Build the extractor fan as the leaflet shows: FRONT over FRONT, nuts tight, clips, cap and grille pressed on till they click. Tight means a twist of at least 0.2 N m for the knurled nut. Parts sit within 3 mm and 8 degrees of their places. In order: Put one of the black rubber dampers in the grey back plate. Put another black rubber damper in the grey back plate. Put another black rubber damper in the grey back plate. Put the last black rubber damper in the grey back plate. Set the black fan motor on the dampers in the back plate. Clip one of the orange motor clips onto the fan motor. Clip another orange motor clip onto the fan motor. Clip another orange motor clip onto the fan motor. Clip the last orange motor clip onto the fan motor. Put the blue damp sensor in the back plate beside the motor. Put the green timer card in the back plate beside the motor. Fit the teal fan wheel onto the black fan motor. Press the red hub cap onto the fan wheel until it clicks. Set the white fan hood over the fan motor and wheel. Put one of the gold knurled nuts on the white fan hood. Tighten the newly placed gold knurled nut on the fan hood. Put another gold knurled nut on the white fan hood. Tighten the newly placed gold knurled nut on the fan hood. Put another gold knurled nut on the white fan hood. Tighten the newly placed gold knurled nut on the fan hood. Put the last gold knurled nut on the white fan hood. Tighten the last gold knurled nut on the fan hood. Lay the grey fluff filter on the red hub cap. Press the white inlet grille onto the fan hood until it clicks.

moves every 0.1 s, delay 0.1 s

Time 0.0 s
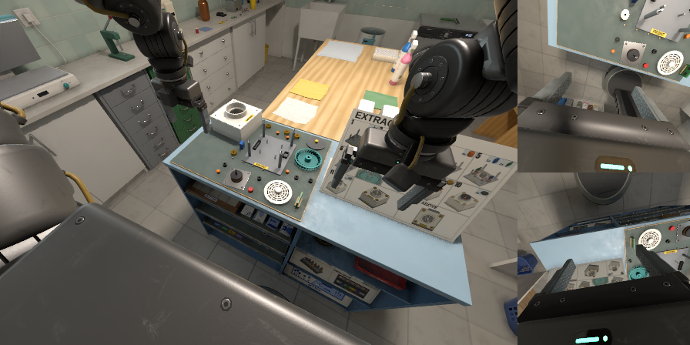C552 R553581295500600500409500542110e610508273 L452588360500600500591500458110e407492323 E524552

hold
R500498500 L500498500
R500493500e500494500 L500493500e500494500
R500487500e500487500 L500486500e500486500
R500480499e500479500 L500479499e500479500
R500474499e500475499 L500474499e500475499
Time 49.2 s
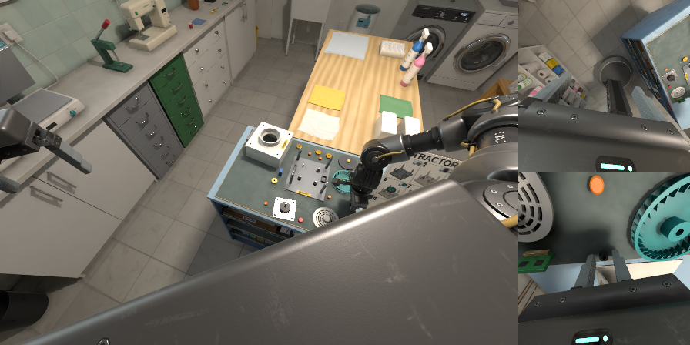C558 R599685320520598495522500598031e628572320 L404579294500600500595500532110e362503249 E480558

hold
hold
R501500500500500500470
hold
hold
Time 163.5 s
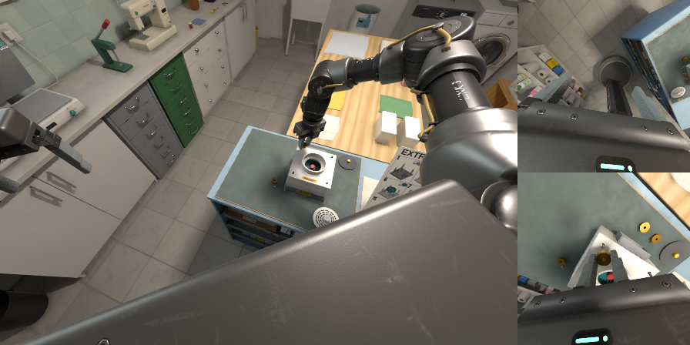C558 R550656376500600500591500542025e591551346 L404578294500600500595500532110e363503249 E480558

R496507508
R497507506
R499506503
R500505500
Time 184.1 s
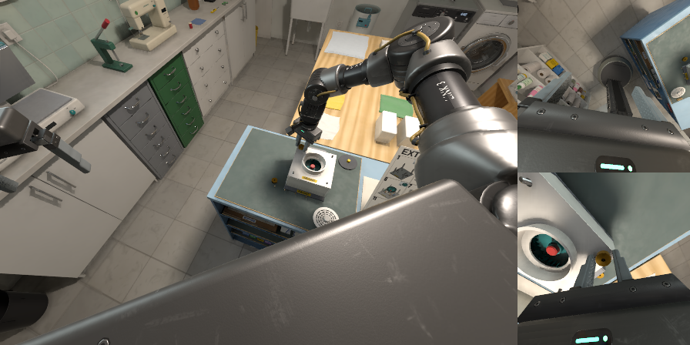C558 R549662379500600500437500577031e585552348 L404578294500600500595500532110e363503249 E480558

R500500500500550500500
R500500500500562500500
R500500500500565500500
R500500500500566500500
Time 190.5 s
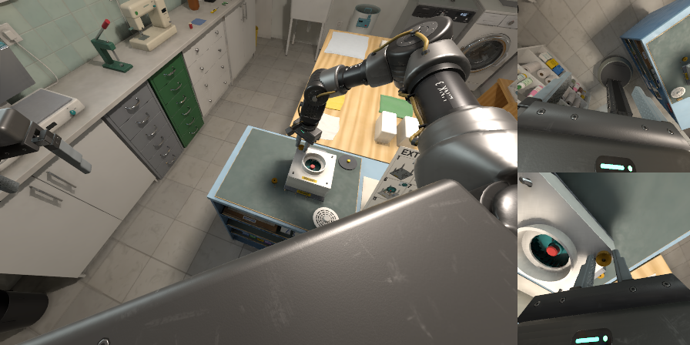C558 R549663379500600500436500577032e584552348 L404578294500600500595500532110e363503249 E480558

R500500500500519500500
R500500500500538500500
R500500500500554500500
R500500500500561500500
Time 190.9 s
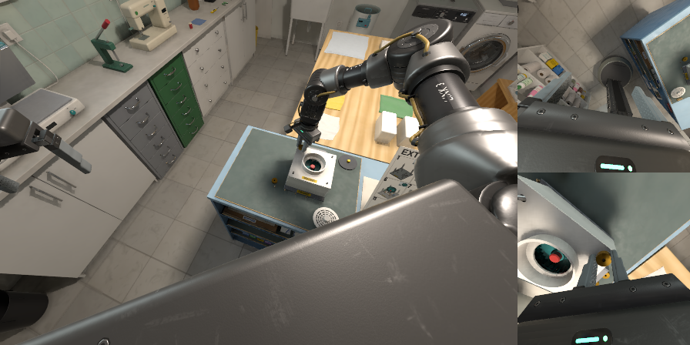C558 R549663379500600500456500590025e586554348 L404578294500600500595500532110e363503249 E480558

R500500500500563500500
R500500500500562500500
R500500500500562500500
R500500500500562500500
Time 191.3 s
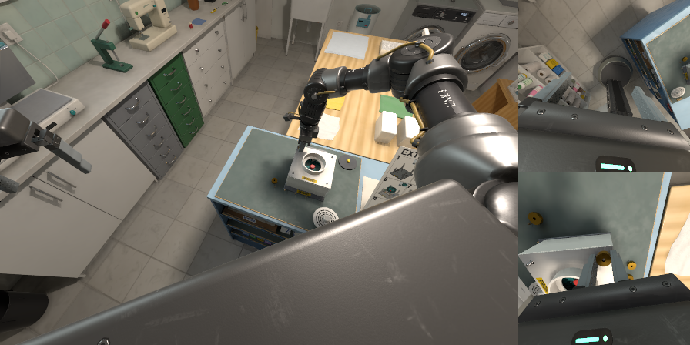C558 R549663379500600500533500594025e588559347 L404578294500600500595500532110e363503249 E480558

R500500500500562500500
R500500500500562500500
R500500500500563500500
R500500500500563500500e503508498
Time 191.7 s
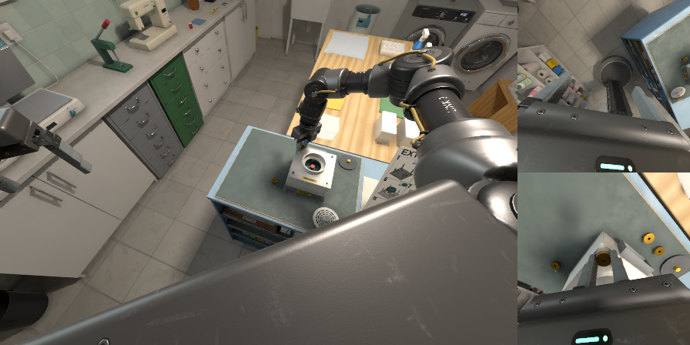C558 R549663379500600500591500541025e590564346 L404578294500600500595500532110e363503249 E480558

R500500500500562500500
R500500500500562500500
R500499500500562499500
R500500500500562499500
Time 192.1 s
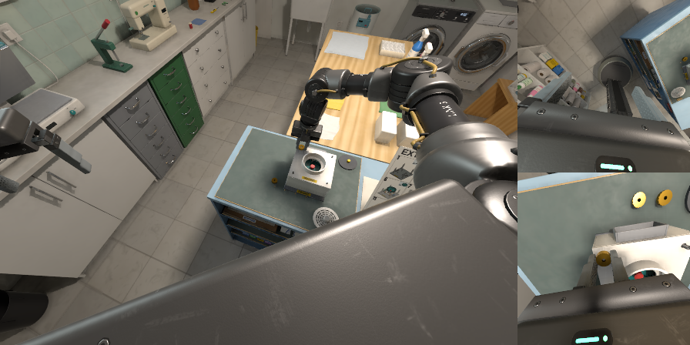C558 R549663379500600500592500461025e592567345 L404578294500600500595500532110e363503249 E480558

R500500500500562500500
R500500500500562500500
R499500500500562500500e499501500
R499500500500562500500
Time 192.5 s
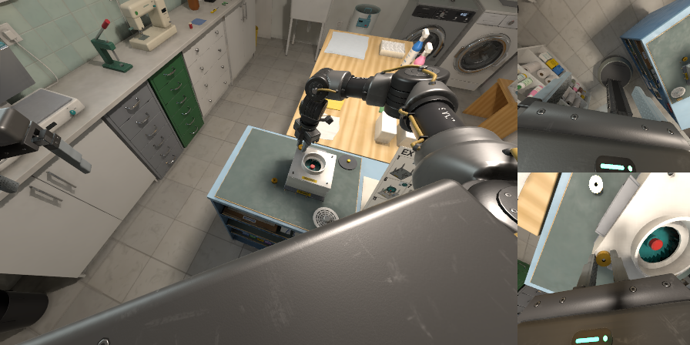C558 R549663379500600500536500407025e593571344 L404578294500600500595500532110e363503249 E480558

R499500500500562500500e499497501
R499500500500562500500e500499500
R500500500500562500500
R500500500500563500500e500498500
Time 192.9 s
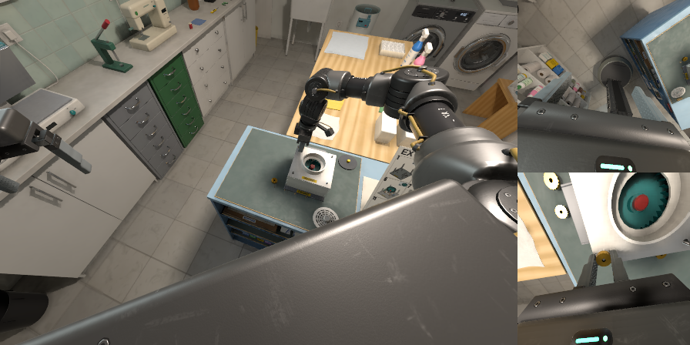C558 R549663379500600500457500410025e592571344 L404578294500600500595500532110e362503249 E480558

R500500500500563500500
R500500500500563500500
R500500500500551500500
R500500500500529500500
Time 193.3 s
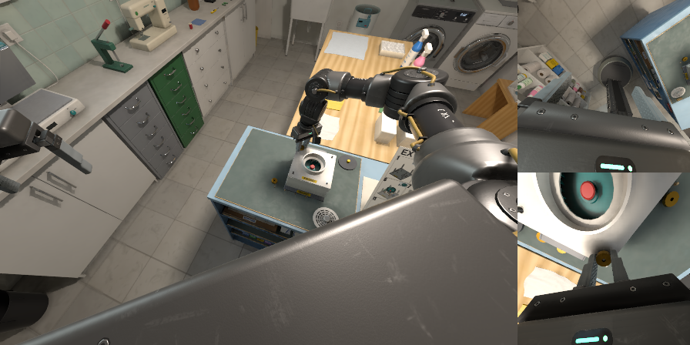C558 R549663379500600500405500469025e592572344 L404579294500600500595500532110e363503249 E480558

hold
hold
hold
R500500500500516500500
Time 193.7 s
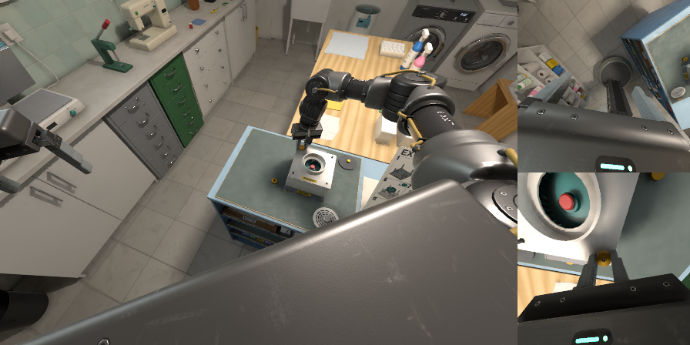C558 R549663379500600500400500493025e593573343 L404579294500600500595500532110e363503249 E480558

R500500500500530500500e500501500
R500500500500527500500
hold
R500499499500503500500
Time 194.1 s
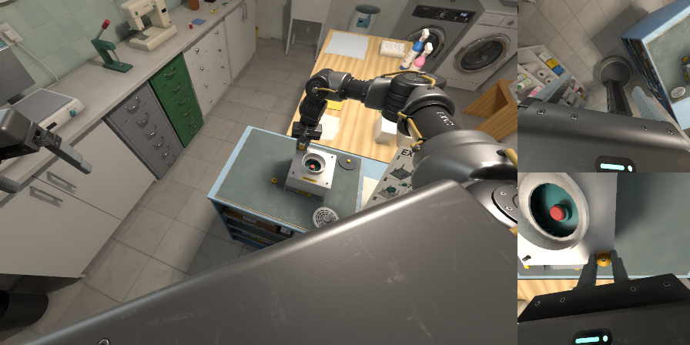C558 R549663379500600500402500519025e593574343 L404579294500600500595500532110e363503249 E480558

hold
hold
hold
hold
